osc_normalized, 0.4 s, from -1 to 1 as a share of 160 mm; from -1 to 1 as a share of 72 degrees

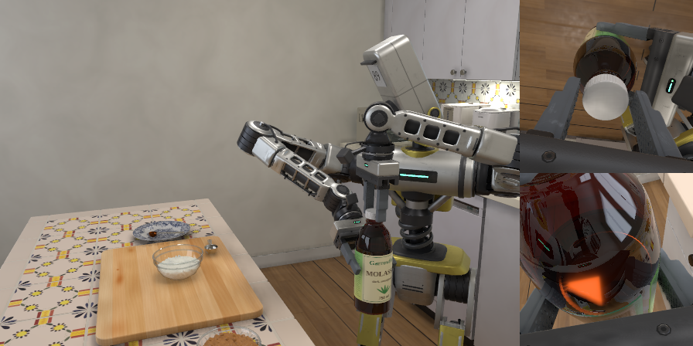R 417 -28 133, 61 61 -51, 71 -71 0, 79. L 412 -31 255, 1 -1 -100, -77 -64 0, 49. Camera 1367 199 568, -86 -46 -22, -47 88 -2

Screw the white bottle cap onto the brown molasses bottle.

[0.000, 0.000, 0.000, 0.000, 0.000, 0.000, -0.25, -0.002, -0.003, -0.001, -0.003, 0.004, 0.411, 0.10]
